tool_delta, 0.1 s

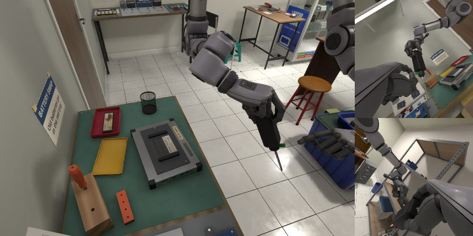R 247 362 409, 44 87 -24, 76 -50 -41, 36, tips 15 18 124, 22 68 125, 5 68 125, -12 43 56, -28 40 50. L 398 462 367, -68 73 -8, 73 68 8, 0, tips 33 -78 95, 26 -110 121, 5 -40 64, -11 -38 59, -27 -36 55. Base. Camera 688, 0 66 75, 100 0 0

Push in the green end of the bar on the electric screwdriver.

R499501499500500500485t505543484i498479493m500478490r500500500l500500500 L500500499500500500500t500500500i500499500m500500500r500500500l500500500
